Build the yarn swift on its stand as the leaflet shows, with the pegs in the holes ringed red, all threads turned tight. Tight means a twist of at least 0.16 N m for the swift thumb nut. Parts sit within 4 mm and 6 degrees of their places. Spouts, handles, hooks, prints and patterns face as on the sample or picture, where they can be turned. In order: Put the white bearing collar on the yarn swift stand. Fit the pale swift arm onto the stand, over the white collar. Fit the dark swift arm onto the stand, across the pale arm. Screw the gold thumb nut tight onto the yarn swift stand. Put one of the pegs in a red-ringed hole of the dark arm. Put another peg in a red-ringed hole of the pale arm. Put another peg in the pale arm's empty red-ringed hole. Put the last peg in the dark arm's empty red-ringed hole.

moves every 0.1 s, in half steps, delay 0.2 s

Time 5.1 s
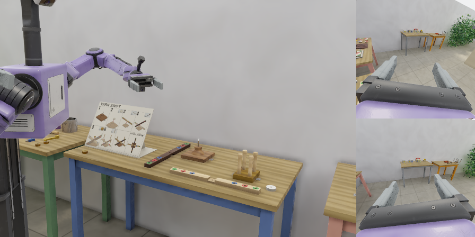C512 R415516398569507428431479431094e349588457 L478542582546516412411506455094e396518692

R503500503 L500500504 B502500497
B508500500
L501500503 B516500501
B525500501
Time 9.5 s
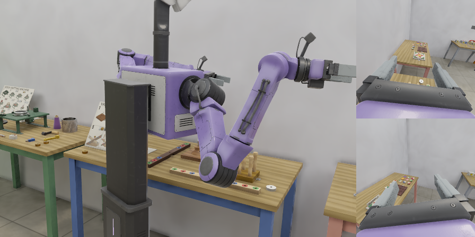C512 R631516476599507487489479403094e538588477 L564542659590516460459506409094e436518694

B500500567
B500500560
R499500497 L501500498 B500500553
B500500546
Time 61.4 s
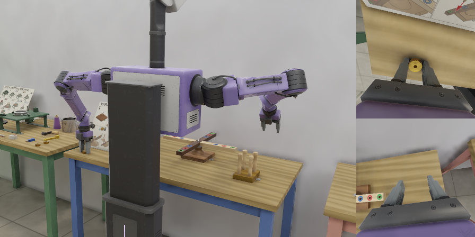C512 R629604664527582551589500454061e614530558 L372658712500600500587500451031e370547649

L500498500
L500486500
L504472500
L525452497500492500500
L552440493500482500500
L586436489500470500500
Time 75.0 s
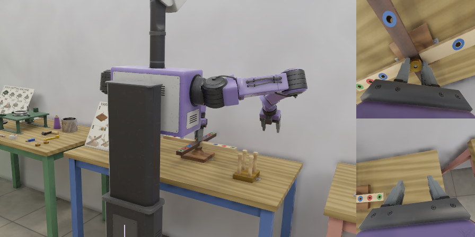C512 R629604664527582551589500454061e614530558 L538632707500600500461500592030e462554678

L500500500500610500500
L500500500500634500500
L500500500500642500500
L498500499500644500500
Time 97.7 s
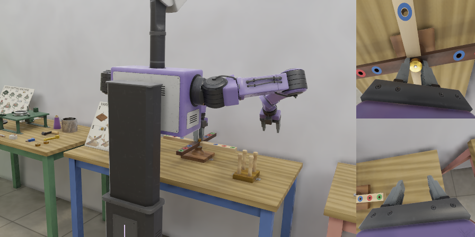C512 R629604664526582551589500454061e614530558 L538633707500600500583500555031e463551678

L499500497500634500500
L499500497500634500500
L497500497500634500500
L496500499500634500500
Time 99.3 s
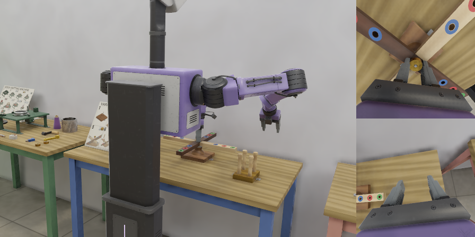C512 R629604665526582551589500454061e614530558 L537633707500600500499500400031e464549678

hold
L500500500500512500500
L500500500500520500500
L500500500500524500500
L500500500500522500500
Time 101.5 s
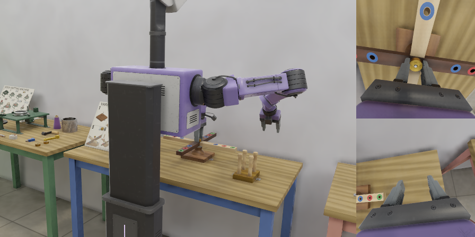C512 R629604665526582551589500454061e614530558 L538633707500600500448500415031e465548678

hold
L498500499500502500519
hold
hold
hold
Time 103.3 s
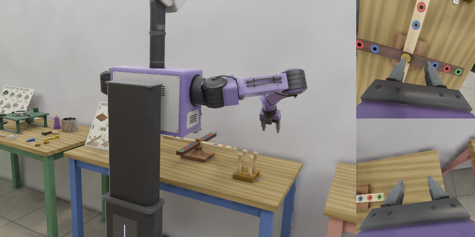C512 R629604664526582551589500454061e614530558 L535618698520598493463501407050e445541685

L486496458490470464500
L487494461492470467500
L487496461495472468500
L491496468496478473500
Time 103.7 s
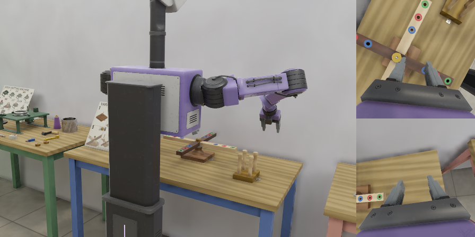C512 R629604664526582551589500454061e614530558 L533618691540591492480501402050e431545685

L493496474497484480500
L497496486498490488500
hold
L499500497
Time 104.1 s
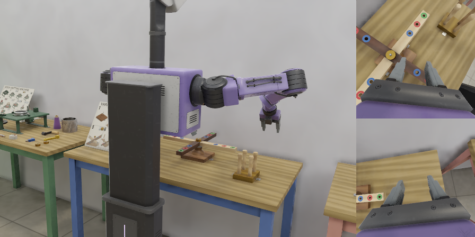C512 R629604664526582551589500454061e614530558 L531617686555583497494500400050e420548684

hold
hold
hold
B500500499
B498500490
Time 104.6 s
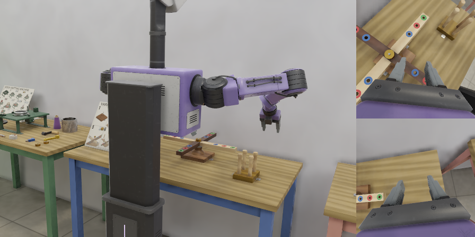C512 R629604664527582551589500454061e614530558 L531617685557582498496500400050e419549684

B496500474
R501500496 L503500499 B493500455
R503498493 L504498495 B491500442
R504500491 B489501436
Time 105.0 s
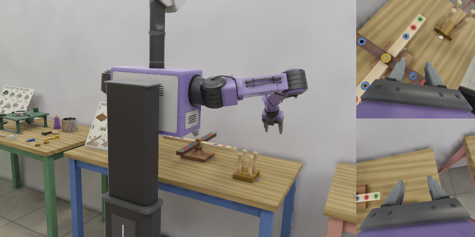C512 R633604657529582549586500449061e613530553 L536617682557582495491500400050e422549685

L501498496 B490501437
B491500445
B493500458
R498500506 B496500475
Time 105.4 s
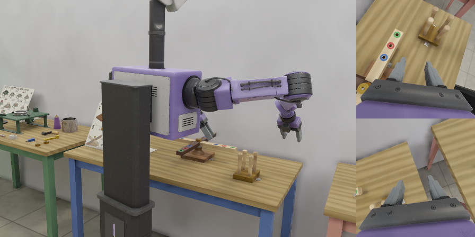C512 R644604622537582544576500435061e606530525 L554617665555582485473500404050e442549690

R498500506
R499500508 L499500504
R500500506
hold
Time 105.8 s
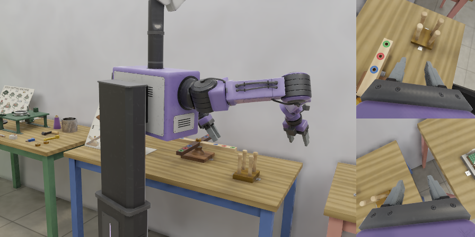C512 R646604610540582541571500430061e601530513 L559617659554582481467500406050e452549691

L498500499
hold
hold
hold
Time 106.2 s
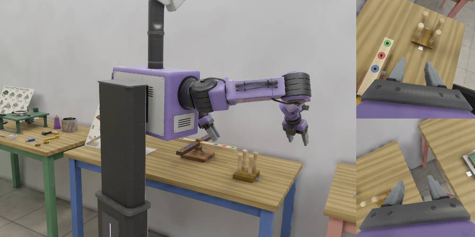C512 R646604612540582541571500430061e601530514 L558617659554582481467500406050e451549691

L508506497
L519512490499498497495
L541526482499496497500
L562538473498492495489
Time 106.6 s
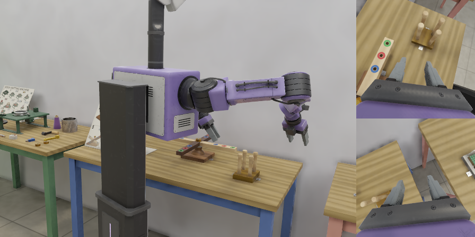C512 R646604612540582541571500430061e601530514 L559617659554582481467500406050e451549691

L582552466498490493500
L593560461498490493492
L590560462498490493500
L578554466498492493500
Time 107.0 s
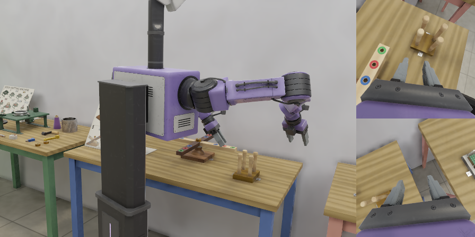C512 R646604612540582541571500430061e601530514 L569624655557581482471500404037e460553689

L559544476
L540536486
L524526492
L514516497
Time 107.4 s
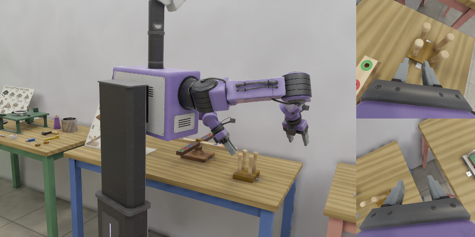C512 R646604611540582541571500430061e601530514 L581632650560579484475500403037e473560683

hold
hold
hold
hold
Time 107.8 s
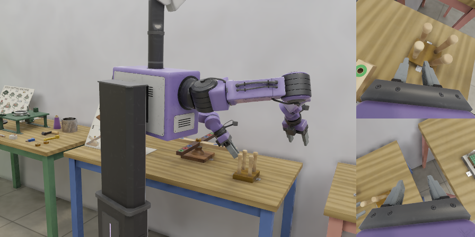C512 R646604612540582541571500430061e601530514 L584635649560578484475500403037e476562681

L507510498
L517524496
L531540493
L542552491
L542552491
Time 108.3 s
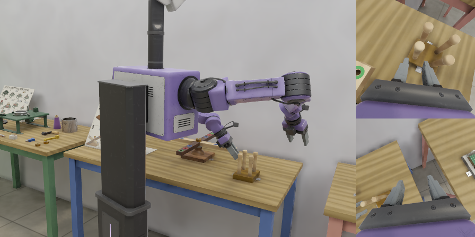C512 R646604612540582541571500430061e601530514 L585637649560578484475500403037e477563680

L533544492
L522528494
L514518497
L507508498
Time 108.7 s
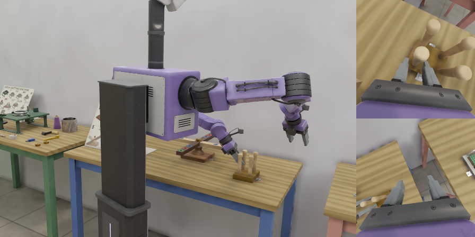C512 R646604611540582541571500430061e601530514 L592645647560579484475500403037e483568674

hold
hold
hold
L500500500500500500463
hold
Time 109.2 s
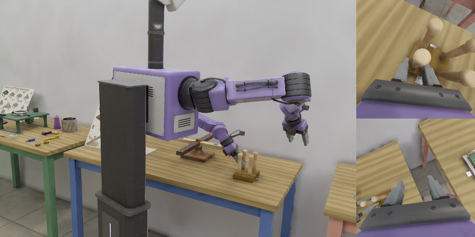C512 R646604612540582541571500430061e601530514 L593647647560578484475500403037e485569672

hold
hold
hold
hold
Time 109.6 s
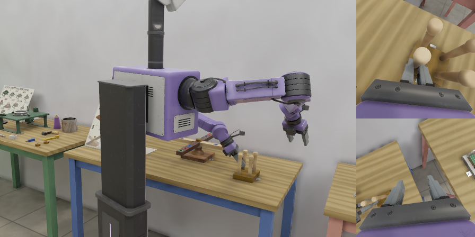C512 R646604612540582541571500430061e601530514 L593647647560578484475500403015e485569672

L500488500
L500472500
L499440502
L498414506500498500500
L490398526500492500500e472450538
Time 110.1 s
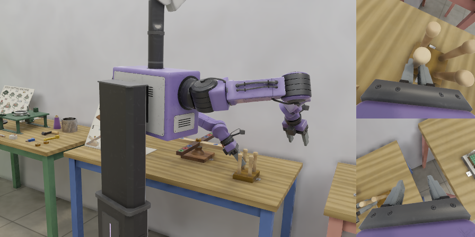C512 R646604612540582541571500430061e601530514 L593645647560578484475500403016e485568672

L479398554500482500500
L468416586500472500500
L460438613500464500500
L452460627500460500500
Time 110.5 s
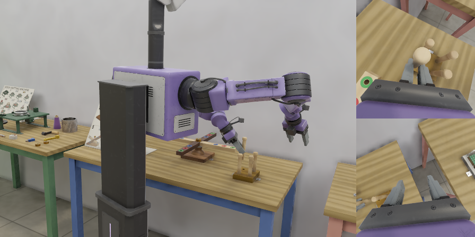C512 R646604611540582541571500430061e601530514 L591629652561578488481500402016e481561678

L452468634500458500500
L449474635500458500500
L449476637500456500500
L449480637500456500500
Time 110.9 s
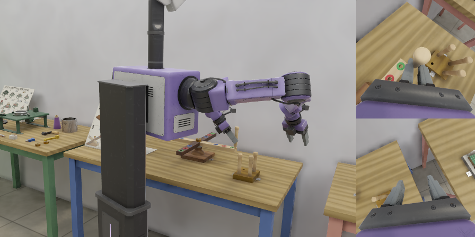C512 R646604612540582541571500430061e601530514 L584622672562578502503500400016e472555685

L448480638500456500500
L448484638500456500500
L446488638502456501500e462498509
L446492638502456501500
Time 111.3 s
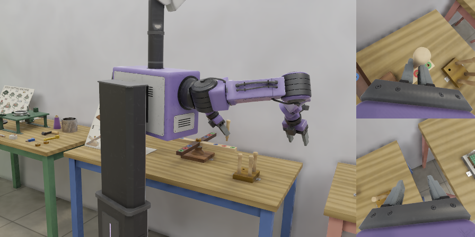C512 R646604612540582541571500430061e601530514 L576618695560578517527499404016e463552688

L444496637500456500500
L444498637500456500500
L445498635500458500500
L449498624502460501500
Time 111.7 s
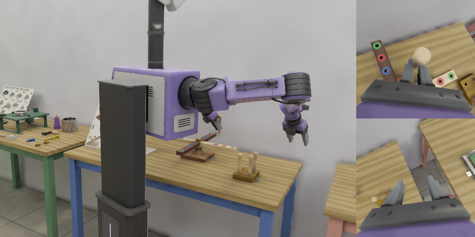C512 R646604612540582541571500430061e601530514 L567617717554578531550500413016e457552690

L456502607502466501500
L467514577502474501500
L478526550500484500500
L490530526
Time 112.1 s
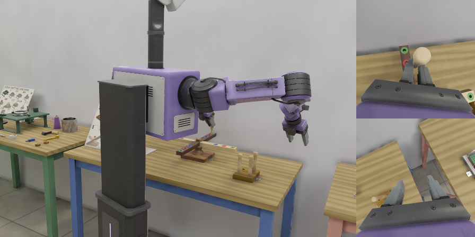C512 R646604612540582541571500430061e601530514 L559617737546578542568500426016e456552690

L496528511500496500500
L499520504
L498514499
hold
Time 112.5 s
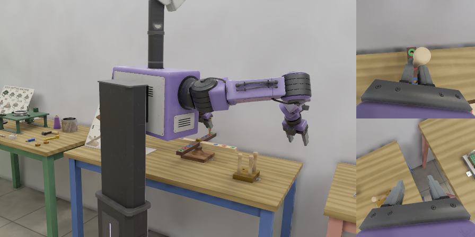C512 R646604612540582541571500430061e601530514 L557622742544578544571500430016e458554689

hold
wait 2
L500502500
L500504500
L500506500
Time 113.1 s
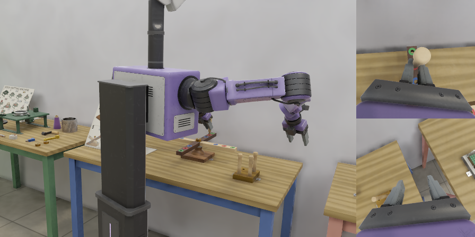C512 R646604612540582541571500430061e601530514 L557623742544578544571500430016e458555689

L500510500
L500512500
L501514498
L500514500
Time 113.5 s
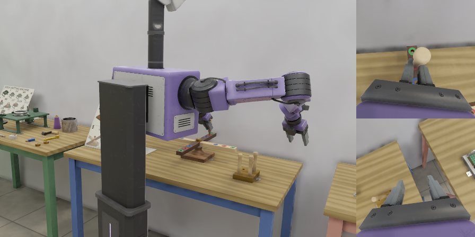C512 R646604612540582541571500430061e601530514 L557624742544578544571500430016e459555689

L500512500
L498510499
hold
L498508499
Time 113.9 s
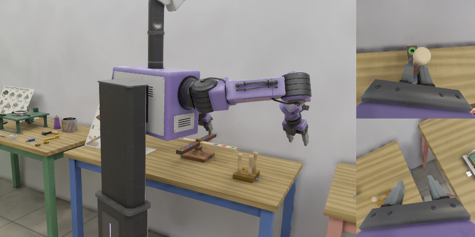C512 R646604611540582541571500430061e601530514 L557626742544578545571500430016e459556688

hold
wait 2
L500512500
L500520500497500503500
L500526500494500504500
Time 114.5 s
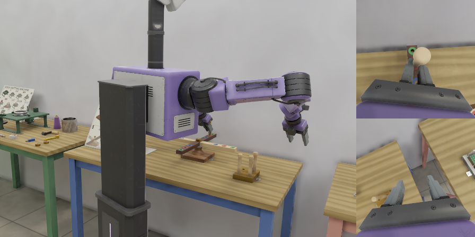C512 R646604611540582541571500430061e601530514 L557626742544578545571500430016e459556688

L500530500
L500530500494500504500
L500528500
hold
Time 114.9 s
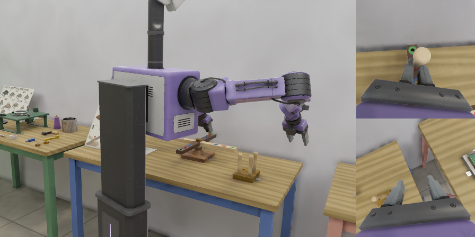C512 R646604611540582541571500430061e601530514 L557628742543579544571499430016e461557688

hold
hold
hold
L497504501500500500500
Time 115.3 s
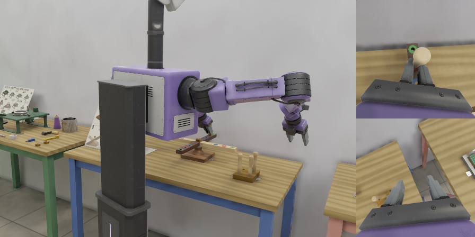C512 R646604611540582541571500430061e601530514 L558630742543579543571499430016e462558687

L496494499503500499519
L496494499503500499500
L498494499503500499500
hold
